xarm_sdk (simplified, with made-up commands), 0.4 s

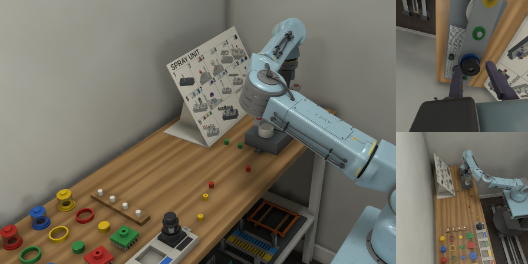R 541 -309 162, 0 0 -100, 90 43 1, 41. Base. Camera -19 835 807, 53 -66 -53, -79 -61 -4
arm.set_servo_cartesian([541.3, -308.6, 162.4, 179.7, -0.1, 115.6])
arm.set_gripper_position(480)
base.move(0.0, 0.0, 0.0)

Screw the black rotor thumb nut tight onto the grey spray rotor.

arm.set_servo_cartesian([553.3, -319.1, 162.3, 180.2, -0.2, 165.0])
base.move(0.0, -0.1, 0.0)
